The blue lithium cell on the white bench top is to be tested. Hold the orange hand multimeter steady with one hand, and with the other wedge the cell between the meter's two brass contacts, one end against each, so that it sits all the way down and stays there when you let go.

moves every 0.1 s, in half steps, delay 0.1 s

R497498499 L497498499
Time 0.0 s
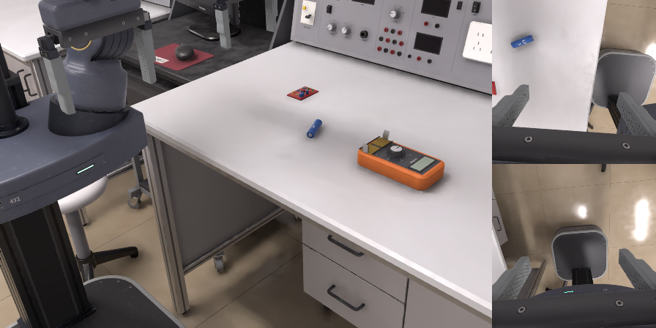C532 R452573414500600500427500432110e374509417 L496590509500600500427500432110e430503541

L510504496
L529514489
L557526481
R498500501 L577536473
L591544469
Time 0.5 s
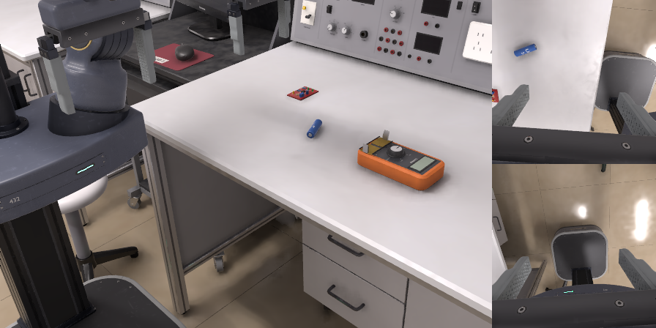C532 R452573414500600500427500432110e374509417 L506595506499600500427500432110e442504535

L594546470
L596546469
R496498500 L593542468
L595544467
L593546468
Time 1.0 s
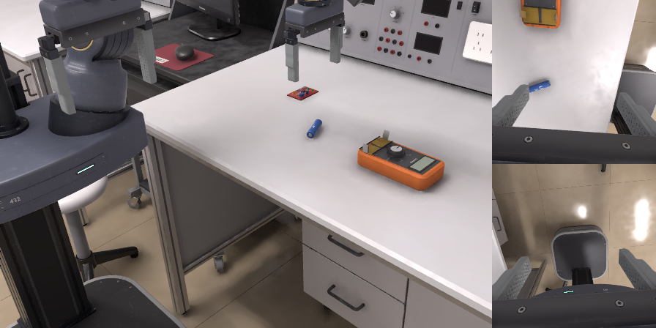C532 R452573414500600500427500432110e374509417 L532607498499600500427499432110e467513523

L591550469
L589556469
L585564471
L579568472
L574574475
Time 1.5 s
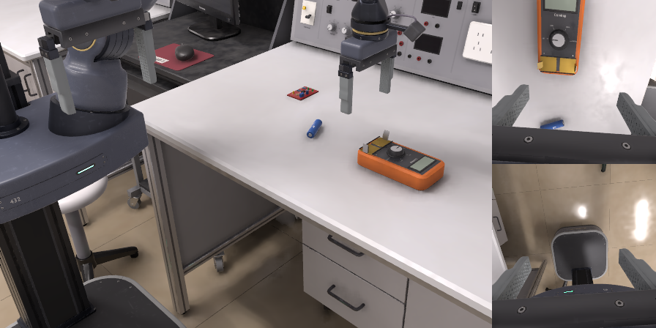C532 R452573414500600500427500432110e374509417 L554622490499600500427499432110e487531513

L566578478
L551566483
L533546489
L517522494
L505508497
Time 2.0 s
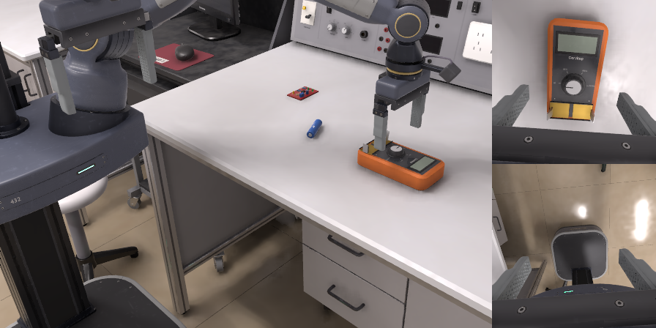C532 R452573414500600500427500432110e374509417 L566638486499600500427500432110e497549507

hold
hold
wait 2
L497494499
L496494500
L496494500
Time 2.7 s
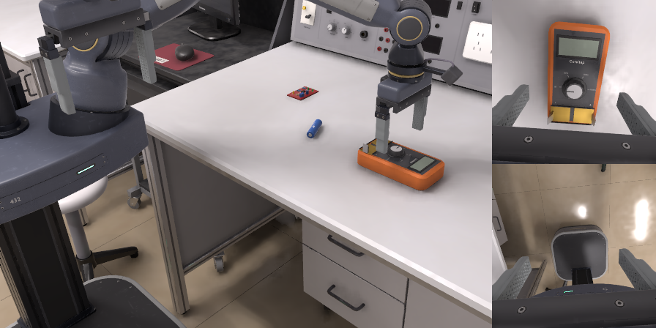C532 R452573414500600500427500432110e374509417 L567637486500600500427500432110e497549507

hold
hold
hold
L499518498
L498540497
L498562497
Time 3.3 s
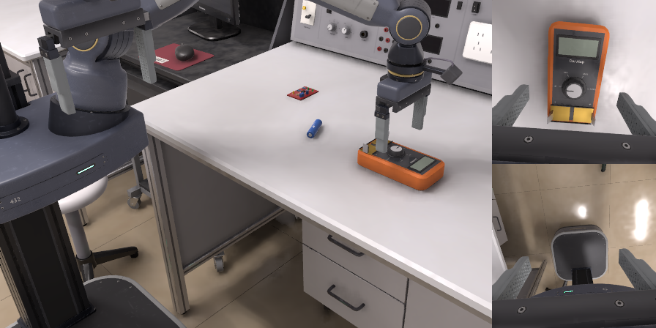C532 R452573414500600500427500432110e374509417 L567640486500600500427500432110e498551506

L499564498499500498500
L498552501
L498534501
L497514499
hold
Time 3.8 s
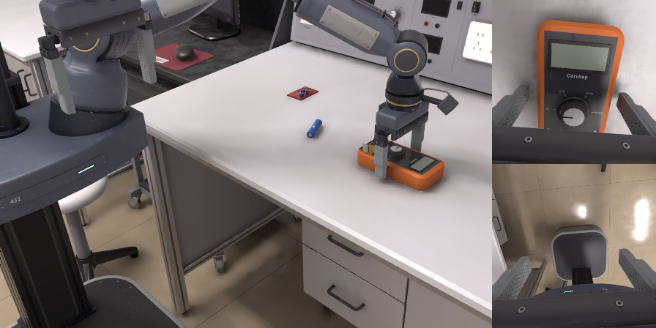C532 R452573414500600500427500432110e374509417 L567653485500600500427500432110e500557506

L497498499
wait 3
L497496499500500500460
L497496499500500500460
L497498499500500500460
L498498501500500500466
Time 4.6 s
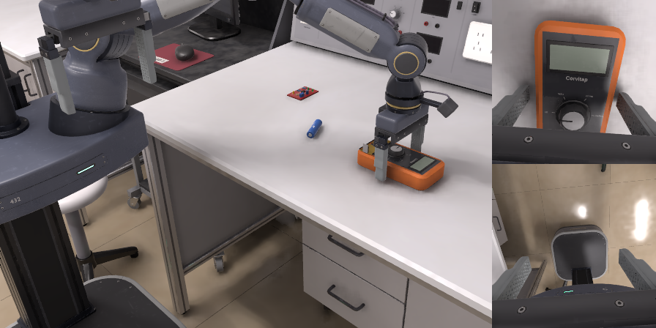C532 R452573414500600500427500432110e374509417 L567653485500600500427500432095e500557506

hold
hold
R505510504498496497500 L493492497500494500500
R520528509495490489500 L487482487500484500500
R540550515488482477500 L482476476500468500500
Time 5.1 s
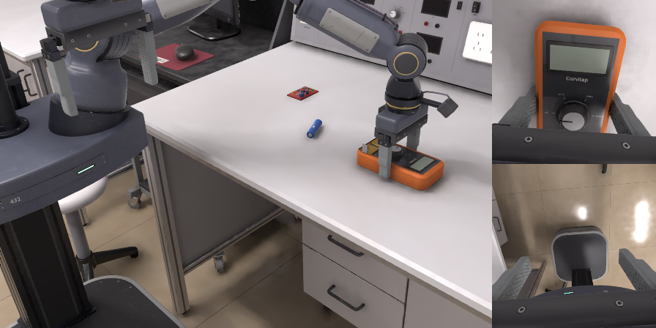C532 R454576414503600499429501430110e374509417 L566652484500600500430500428082e500556505

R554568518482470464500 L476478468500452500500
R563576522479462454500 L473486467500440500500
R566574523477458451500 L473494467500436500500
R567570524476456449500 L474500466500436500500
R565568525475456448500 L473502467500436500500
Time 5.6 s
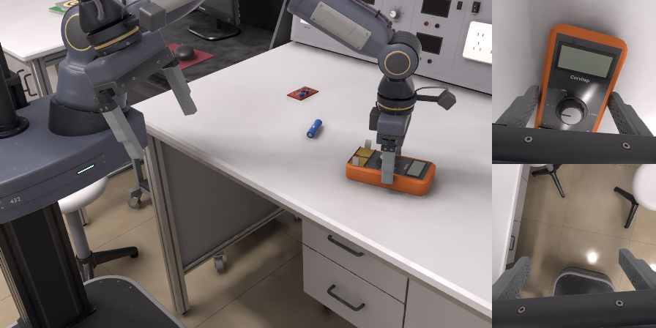C532 R471595419541590488457507410110e375509418 L560650476500600500474500404088e496550499

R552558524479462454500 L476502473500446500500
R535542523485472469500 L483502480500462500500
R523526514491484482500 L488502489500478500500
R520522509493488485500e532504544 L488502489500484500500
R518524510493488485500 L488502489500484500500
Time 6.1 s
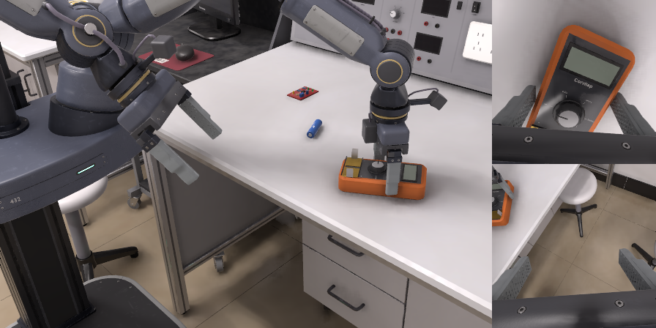C532 R480605424565575489479504402110e383509428 L557651471500600500505500400091e494549494

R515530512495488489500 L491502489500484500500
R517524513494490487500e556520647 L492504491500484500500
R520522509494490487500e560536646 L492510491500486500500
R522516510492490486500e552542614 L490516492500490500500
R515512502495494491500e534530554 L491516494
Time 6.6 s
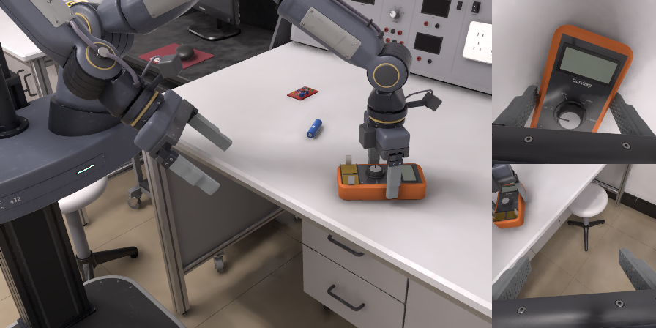C532 R486612427574567493490501401110e396515458 L555651469501600500516500401088e494549492

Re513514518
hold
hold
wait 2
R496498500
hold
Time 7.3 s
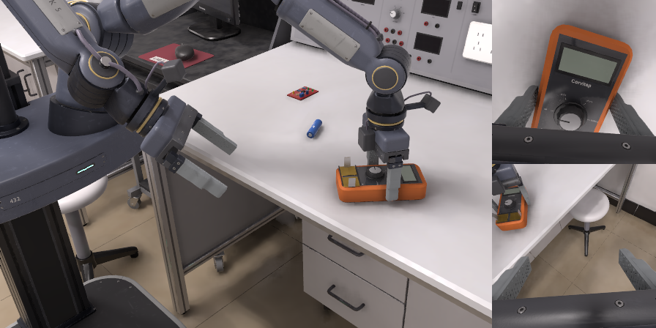C532 R486613427575566493490500400110e397517460 L555652468501600500517500402087e494549491

hold
hold
L494490501500500500523
L494468501500502500500
L497438502500512500500
L496426500500522500500
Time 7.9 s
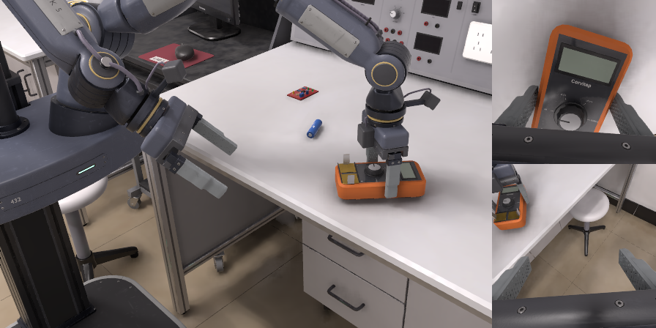C532 R487613427575566493490500400110e397517460 L554647468500600500514500401087e492545492

R496498500 L493448500500526500500
L489480502501524502500
L491498501501514502500
hold
hold
